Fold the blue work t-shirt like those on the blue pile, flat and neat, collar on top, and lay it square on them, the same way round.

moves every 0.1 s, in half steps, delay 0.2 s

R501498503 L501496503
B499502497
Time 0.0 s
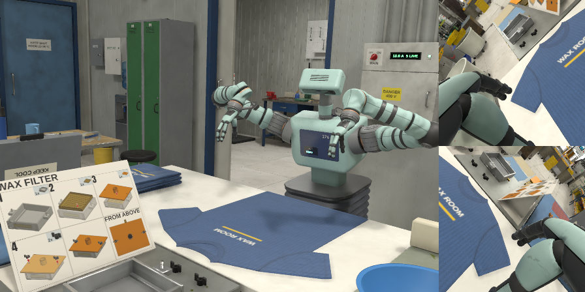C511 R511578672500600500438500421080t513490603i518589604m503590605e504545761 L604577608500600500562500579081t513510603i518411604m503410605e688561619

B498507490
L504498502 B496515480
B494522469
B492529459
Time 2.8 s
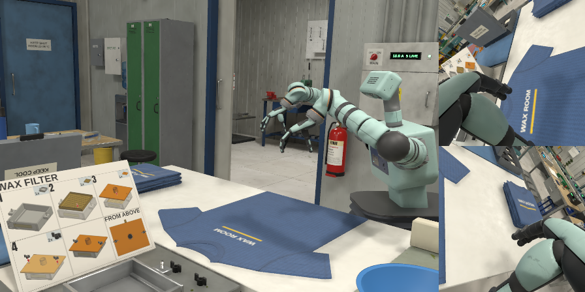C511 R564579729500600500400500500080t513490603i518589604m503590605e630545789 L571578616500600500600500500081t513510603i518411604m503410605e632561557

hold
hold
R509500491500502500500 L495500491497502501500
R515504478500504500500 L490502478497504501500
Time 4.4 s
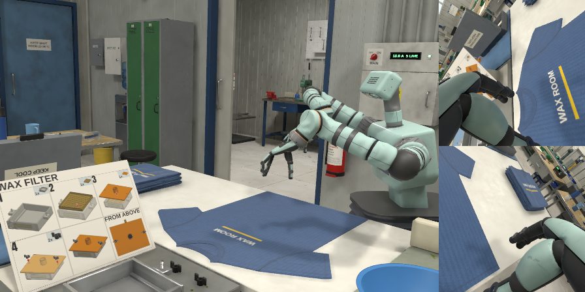C511 R585594693500600500404500529070t513499605i518581607m503583605e612539763 L550593581493598483597502474070t513501605i518419607m504417605e638573551

R546544444498516499500i500503498m500498500 L464544448487516505500i500497498m500502500
R547544447498518499500t500501500 L465544451489516506500i500496498
R545546450498518499500t500506501m500498500 L468546454489516504500t500495501i500495499m500502500
R546546453500518500500t500501500i500506498m500499500 L468548454488516503500t499500500i500494498m500501500
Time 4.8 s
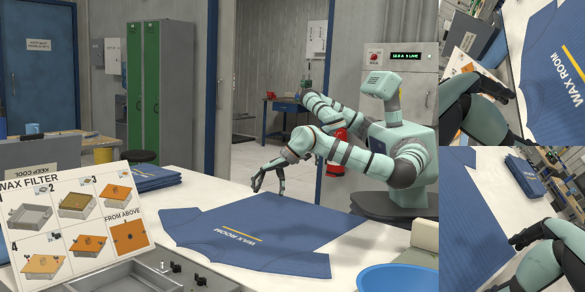C511 R595604680500600500409500542067t513500604i517579607m504579605e606541743 L541603568489596476593502463067t513500604i517421607m504421605e636580552

R548548454500516500500t500499500i500504498e490542421 L469550457487514505500t500501500i500497498e483520512
R547550456498516499500i500503498m500501500 L470550460489514506500i500499499e473536521
R546552457498516499500e502534428 L471550462489514506500t500501500
R545556459498514499500i501503498 L472556465489514506500
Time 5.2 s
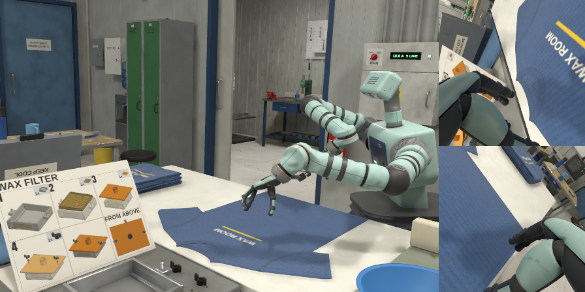C511 R605616669500600500416499554065t513501605i517580607m504578605e603548724 L534615558483594470588501452066t513499604i517419607m504422605e633585554

R543558465500512500500i501503498 L475556469490512507500i501497498
R538554469500512500500t500502500i500506498m500499500 L477556474491510505500t500498500i501493498
R531548475498510499500t500509501i500502500m500497500 L481550480491508505500t500492500i500497499m500502500
R526540481498508499500t500517500i500497501m500494500 L484540486493508506500t500486500i500502500m500504500
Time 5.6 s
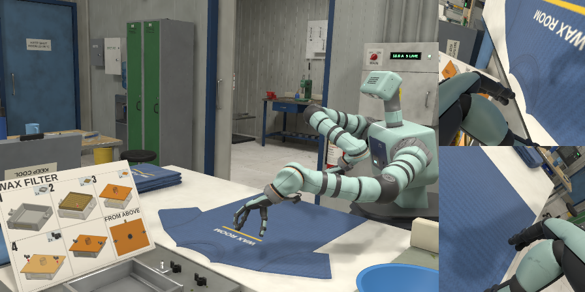C511 R614629660500600501422499563066t513500605i518579607m504579605e605556708 L527628549476591466583500444066t513500604i517421607m504422605e628594559

R522528486498506499500t501517500i500493501m500494500 L489530491496506505500t500487500i500505501m500505500
R518520490500504500500t500492499i500501499m500503500 L494520495497504503500t500507500i500498498m500498500
Ri500502498 L498508499
R504500502
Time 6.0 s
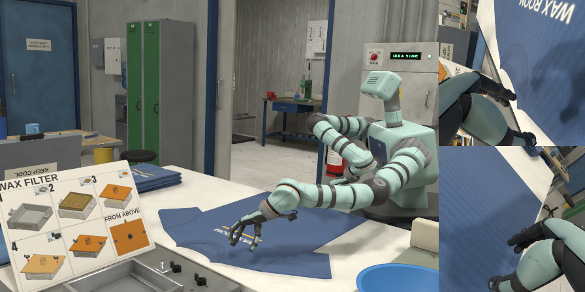C511 R620638655500600500426500568048t513514605i517576607m504574605e607566699 L523638545472589463579500439052t513489605i517424608m504425605e623598565

Li500499499
Li500501500
hold
hold
L505494504
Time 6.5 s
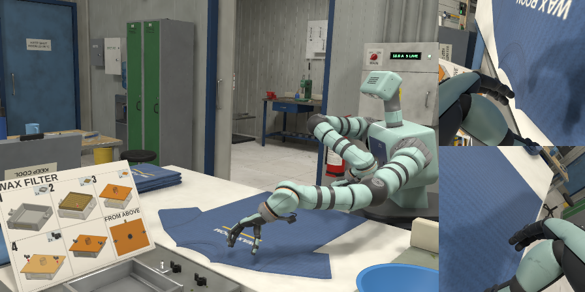C511 R620638655500600500426500567066t513500604i518579606m503579605e607566698 L522639545471588463579500439066t513500605i517421606m504422605e622598566

R502494501 L506490505
hold
R503496503
hold
hold
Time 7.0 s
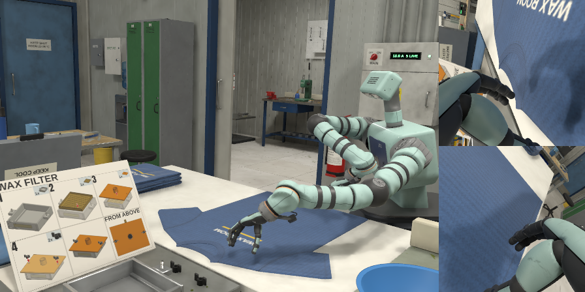C511 R620638655500600500426500567066t513500604i518579606m503579605e607566698 L523638546471588463579500439066t513500605i517421606m504422605e623598565

R502500501 L505498504
R504504502500502500500 L505500503
R504506500 L504502502
R504508500 L502506501501500503500
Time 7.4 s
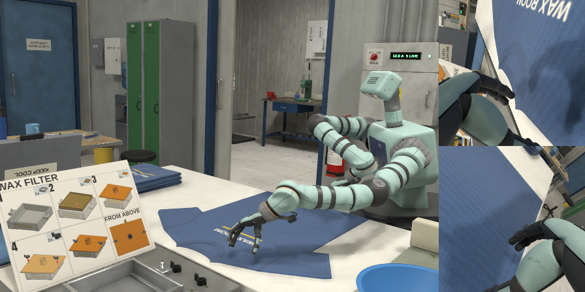C511 R620638655500600500426500568066t513500604i518579606m503579605e607566698 L523638546471588463579500439066t513500605i517421606m504422605e623598565

R506512501e498522499 L502510501
R507514499e498528499 L504512502
R507516499499500502500e499528497 L503514503501500503500
R507518499e499526497 L503516503
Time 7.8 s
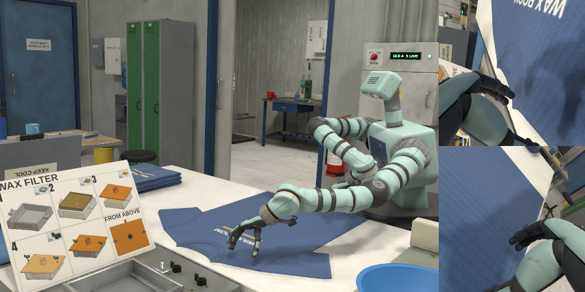C511 R621641655500600501427500568066t513500604i518579606m503579605e607570698 L523641545470588463579501439066t513500605i517421606m504422605e623600566

R507516499 L502514501501500503500
R506514501 L502510501
R506512501 L504510502502500501500
R506510501e500520500 L504508502
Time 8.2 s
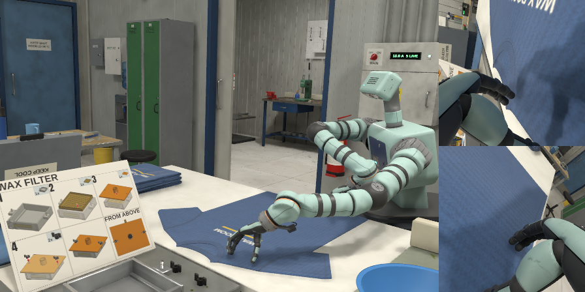C511 R622645654500600500427499568066t513500604i518579606m503579605e608574697 L522645545469588464579503439066t513500605i517421606m504422605e623602566

R504506500 L503504503
R504504502 L503500503499500502500
L504498502
hold
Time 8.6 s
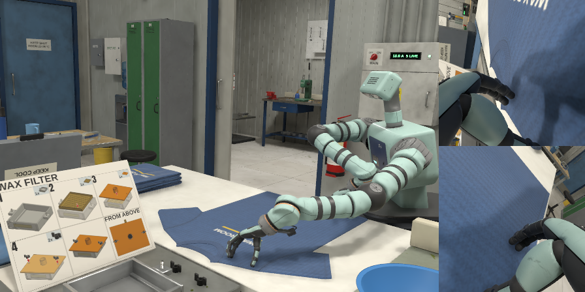C511 R623648654499600500427499568066t513500604i518579606m503579605e608577696 L522648545469588465579504439066t513500605i517421606m504422605e622603567

hold
R502502501 L503498503
R502504501 L503500503
Ri500499500 L504500502
R502504501 L504500502
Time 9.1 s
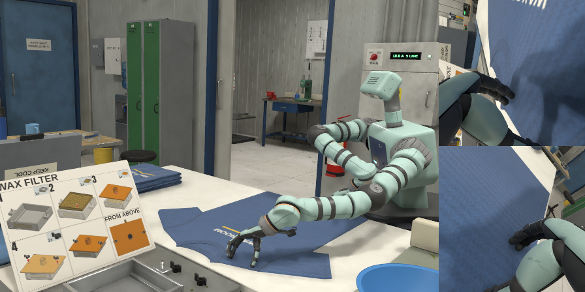C511 R623648654499600500427499568066t513500604i518579605m504579605e608577696 L522648545468588465579504439066t512500605i517421606m504422605e622603568

hold
Rt500499501 Li501500500
Rt500502501i500497500m500497501 Lt501497500i501502500m500502500
Rt500505500m500498500 Lt501495500
Rt500513500i500493501m500496500 Lt501486501i500508501m500505500
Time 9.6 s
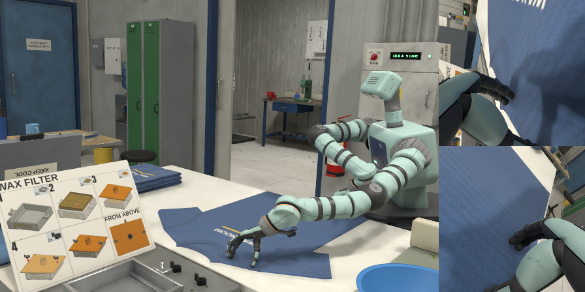C511 R623648654499600500427499568066t513500605i518579605m504579605e608577696 L522648545468588465579504439066t512500604i517421605m504422605e622603568

Rt501522499i500488501m500493500 Lt502479499i500514500m500508499
Rt501528497i500483500m500490500 Lt502479499i500515500m500508500
Rt501523496i500485499m500491500 Lt502485498i500513499m500508500
Rt501513497i500488498m500491499 Lt501492498i500510498m500509499
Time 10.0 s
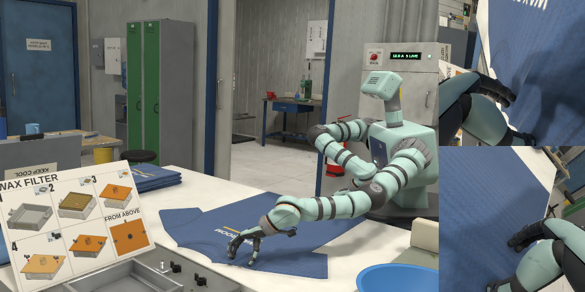C511 R623648654499600500427500568048t513512605i518572606m504574605e608577696 L522648545468588465579504439043t512485605i517430606m504429605e622603568

R502504501500500500500t500502499i500492498 Lt500498499i501506499m500506499
Rt499491502i500500499m500500501 Lt500507501i501499500m500499500
Rt499482503i500508501m500506501 Lt499515502i501492501m500493501
Rt499480502i500509501m500507501 Lt499516501i501491501m500492501
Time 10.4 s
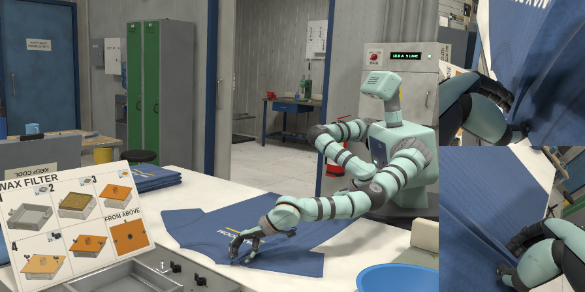C511 R623648654499600501427499568021t514529602i518561604m504564604e608577696 L522648545468588465579505439025t513475603i517439604m504437604e622603568

Rt499482501i500509501m500507501 Lt500514501i501491501
Rt499485500i500506500m499505501 Lt501510500i501493500
Rt500488500i500505500m499504501 Lt501507500i501494500
Rt500492500
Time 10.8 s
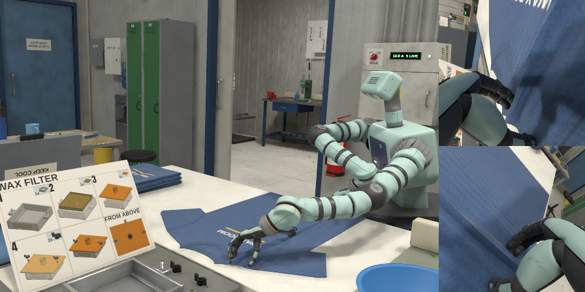C511 R623648654499600500427499568047t513510604i518570605m504570605e608577696 L522648545468588465579505439049t512492605i517430606m504430605e622603568

Rt500503500i500499500m500500501 Lt501497500i500502500m500501500
Rt501516500i500492500m500496500 Lt502484499i500510499m500505499
Rt501526497i500485499m500493499 Lt502473497i500517499m500508499
Rt502531494i500482497m500490498 Lt503471494i500519497m500510498
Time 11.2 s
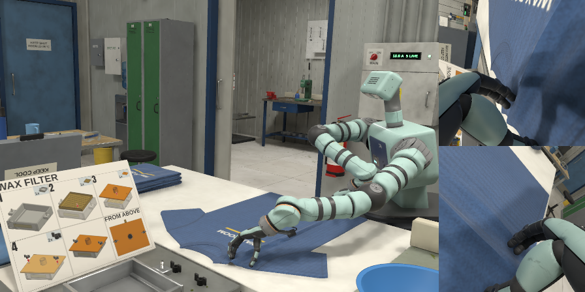C511 R623648654499600500427499568055t512504604i517572605m503571605e608577696 L522648545468588465579504439053t512494604i517427605m504430605e622603568

Rt502526494i500484497m500490499 Li500516497m500510498
Rt501511498i500490499m500492500 Lt501493499i500509499m500508500
Rt500499501i500497500 Lt499503502i500502501
Rt499495502i500499500m500499501 Lt499505502i500500501m500501501
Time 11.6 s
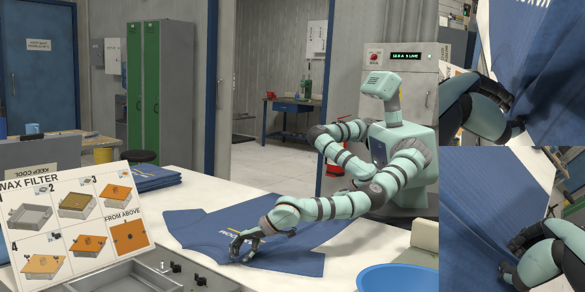C511 R623648654499600500427499568009t514535600i518555603m503559603e608577696 L522648545468588465579504439009t514466600i517447603m504442603e622603568

Rt499490503i500503501m500502501 Lt499509502i501496501m500497501
Rt499485503i500508501m500506501 Lt499514502i501492501m500494501
Rt499485503i500509502m500506502 Lt499514502i501490501m500493501
Rt499486502i500509502m500506502 Li501490501
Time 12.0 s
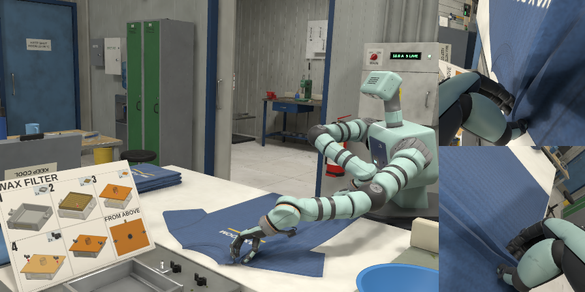C511 R623648654499600500427499568018t514526603i518556604m503558604e608577696 L522648545468588465579504439020t513475603i517445604m504441605e622603568

Rt499488501i500507501m500505501 Li501492501
Rt499490500 Li501494501
Rt500493500i500504500m500504500 Li501495501
Rt500504500i500498500m500499500 Lt501496500i500499500m500501500
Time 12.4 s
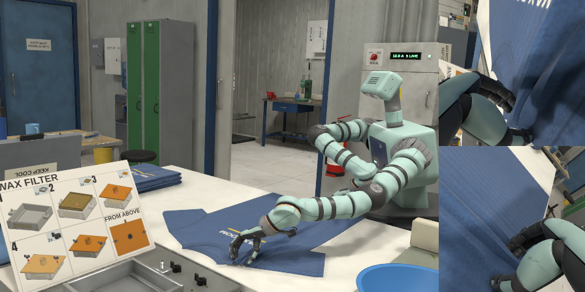C511 R623648654499600500427499568035t512515604i518563606m503563605e608577696 L522648545468588465579505439035t512484604i518437605m504437605e622603568

Rt501515499i500492499m500496500 Lt501490499i500505500m500503500
Rt502524495i500486497m500492499 Lt502483497i500510499m500505499
Rt503528492i500483496m500491498 Lt502481495i500513497m500506498
Rt502521492i500486496m500492498 Lt502482494i500515497m500508498
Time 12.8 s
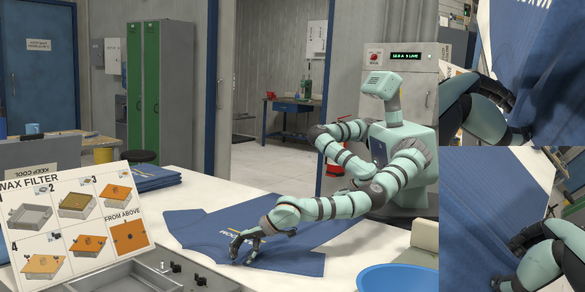C511 R623648654499600500427499568028t512520604i518560605m503562605e608577696 L522648545468588465579505439028t513479604i517437605m504438605e622603568

Rt501509497i500492498 Lt500490497i500509498
Rt500505499m500497500 Lt500493498i500507499m500505500
Rt500503500i499495499
Rt500508497i499491498m500496500 Lt501490496i500510497m500505499
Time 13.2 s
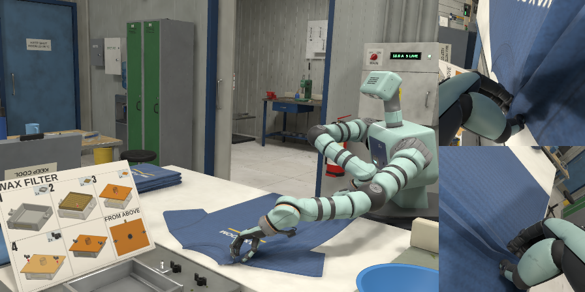C511 R623648654499600500427499568004t514535600i518551603m503554603e608577696 L522648545468588465579505439006t514465601i517448604m504446603e622603568

Rt500508497i499492498 Lt500491497i500509498
Rt501515494i499487496m500494499 Lt501485494i500513496m500507498
Lt501484493i500514495
Rt502517492i500485495m500494498 Lt501482491i500515494m500507497
Rt502518491i500484494m501493497 Lt501482491m500507497
Rt502519491 Li499516494
Lt501481491
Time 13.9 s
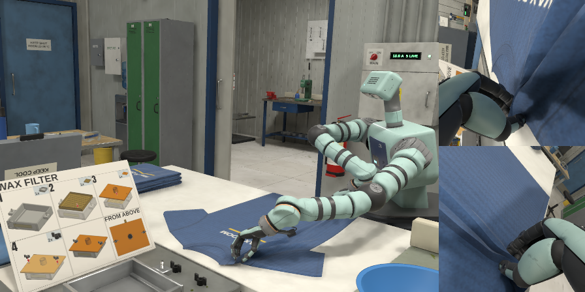C511 R623648654499600500427499568002t514535602i517550604m503550604e608577696 L522648545468588465579505439003t515464602i518448604m503449604e622603568

Ri500484493m500493497 Lm501507498
Ri500483493 Li500517494
Li500517493
Rt501520490 Lt502480490m500508497
Rm500492497 Li500518493
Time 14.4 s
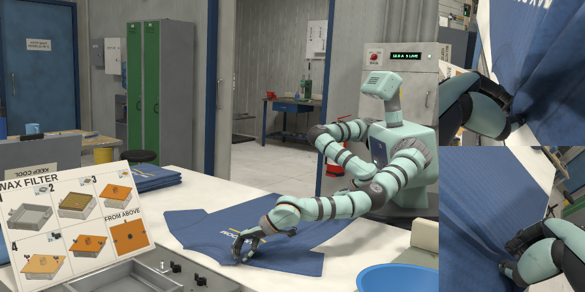C511 R623648654499600500427499568002t515535602i521549604m504550604e608577696 L522648545468588465579504439002t514464602i517449605m504450604e622603568

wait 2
Lt502479490
R499500502t501521490 L502498501500500500500
R498496504 L498494504501500503500m501508496
R495488506e498484504 L497486507t502478489i500519492
R493480510502500501500e498474504 L496478509502500505500
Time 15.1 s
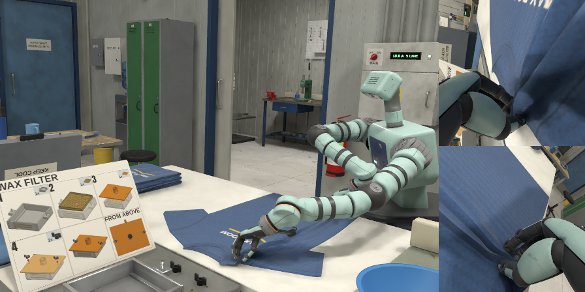C511 R623648654499600500427499568001t515535602i521549605m503550604e608577696 L522648545468588465579505439002t514465603i516449605m503451605e622603568

R493474515i495484493m501492497e497468507 L493470510503500508500
R491470514501500503500e498462508 L491466514503500508500
R488466516t501521489i496483493e499456511 L488462516502500510500
R485462519502500501500e497454516 L485460517503498512500
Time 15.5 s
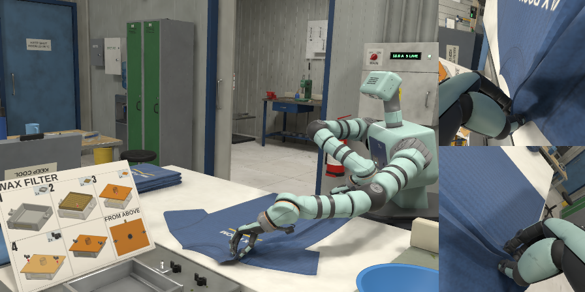C511 R621644656499600501427498568001t514535603i519549605m504549604e607572697 L520644547464587467579509439001t514464603i513449605m503452604e622603567

R483460523504500502500t503522489i500482492 L484458521504498515500
R481456522m500492496 L481456522504498515500
R478454523502500501500 L480454524503498517500
R478456525504500502500 L479454526502498519500
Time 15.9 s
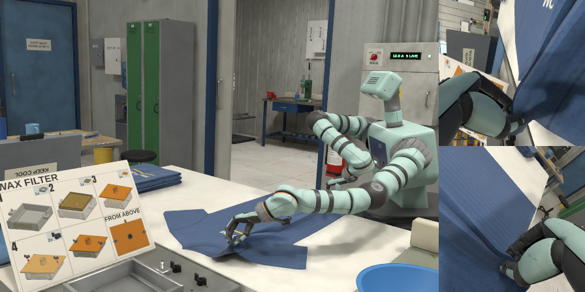C511 R617636660497600503427496568001t512535603i515549605m504549604e607562700 L515635550456584469578518440001t514464603i513449605m503452604e622602567

R478458525503500503500 L479456526502498519500
R477458527 L479456528505498518500
R477458527502500501500 L479456528505496518500
R475456526503500503500 L480456528502496519500
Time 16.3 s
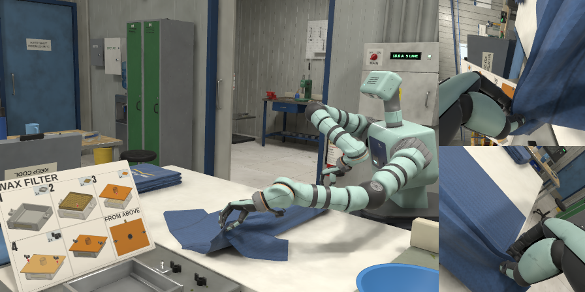C511 R611626665496600504427494568001t512535603i515549605m503548604e606553707 L510626556446579470576530442001t514464603i513449605m503452604e622601567

R475458526 L479456528502498519500
R474460528504500502500e499478537 L478458529503498517500
R474460528504500502500e501476536 L478460529503496517500
R474462528503500503500 L476460529505496518500
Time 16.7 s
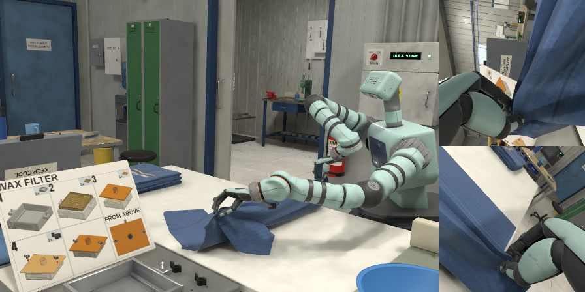C511 R605618670494600505427492568001t512535603i515549605m503548604e606545715 L504617561437572471572541444001t514464602i513449605m503452604e620601569

R474462528503500503500 L476458529505496518500
R473462530503500503500 L477460531505496518500
R473462530503500503500 L477460531505496518500
R472464531503500503500 L477462531503494517500
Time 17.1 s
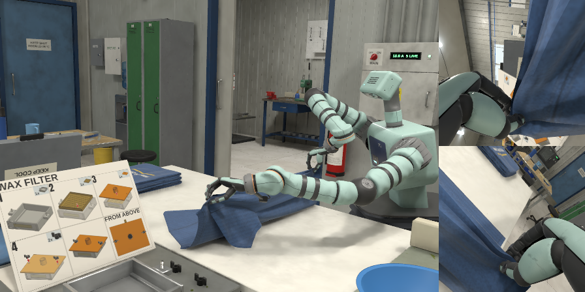C511 R598609677492599508427489567001t512535603i515549605m503548604e608537724 L496608568428563472567553449001t513464602i513449605m503451605e616600574

R473466530503500503500 L475462530503494517500
R474466528503500503500 L477464531504496515500
R477470527503500503500 L480466528504496515500
R480474524503500503500 L483470523502496514500
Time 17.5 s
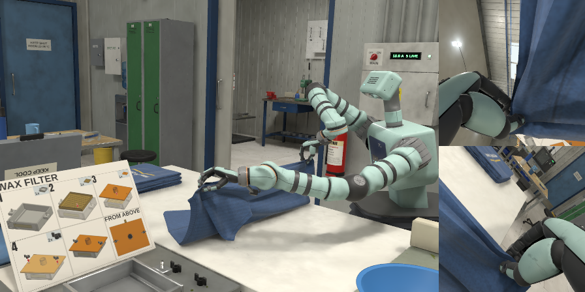C511 R592602683491599509427487567001t512535603i515549605m503548604e610533730 L491601573423556471563562452001t513464602i513449605m503451605e612599578

R482476520503502503500 L485476522504496511500
R485480519 L489478519503496508500
R488484516501500503500 L494482517501498507500
R492488512 L498484514501498507500
